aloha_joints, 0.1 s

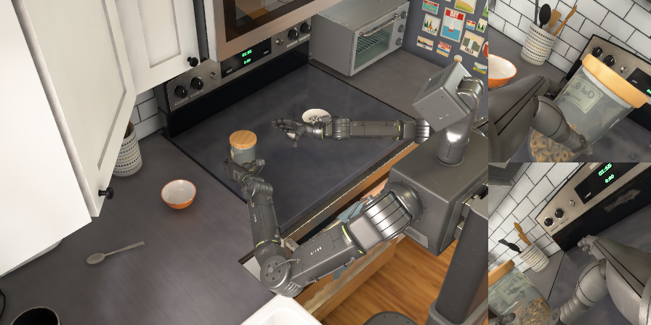R joints 47 30 -61 90 15 -15 123, 630 14 130, 22 96 -18, 97 -22 0, 81, tips 13 -31 89, 17 110 90, 3 111 91, -11 111 88, -25 104 72. L joints 31 45 -38 100 19 -27 115, 638 182 119, 52 -80 -31, -84 -55 0, 76, tips 12 5 105, 18 -85 106, 3 -83 106, -11 -82 102, -24 -79 90. Torso joints 785. Camera -361 982 1293, 57 -46 -68, -66 -75 -4
[0.534, 0.786, -0.661, 1.752, 0.324, -0.470, 2.000, 0.95, 0.012, 0.005, 0.105, 0.018, -0.085, 0.106, 0.003, -0.083, 0.106, -0.011, -0.082, 0.102, -0.024, -0.079, 0.090, 0.827, 0.521, -1.059, 1.570, 0.255, -0.266, 2.149, 1.00, 0.013, -0.031, 0.089, 0.017, 0.110, 0.090, 0.003, 0.111, 0.091, -0.011, 0.111, 0.088, -0.025, 0.104, 0.072, 0.785]

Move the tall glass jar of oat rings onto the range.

[0.698, 0.728, -0.851, 1.605, 0.457, -0.345, 1.900, 0.76, 0.013, -0.028, 0.106, 0.018, -0.069, 0.109, 0.003, -0.070, 0.105, -0.010, -0.076, 0.103, -0.024, -0.080, 0.090, 0.825, 0.521, -1.058, 1.572, 0.254, -0.265, 2.149, 1.00, 0.013, -0.031, 0.089, 0.017, 0.110, 0.090, 0.003, 0.110, 0.091, -0.011, 0.111, 0.088, -0.026, 0.104, 0.070, 0.786]
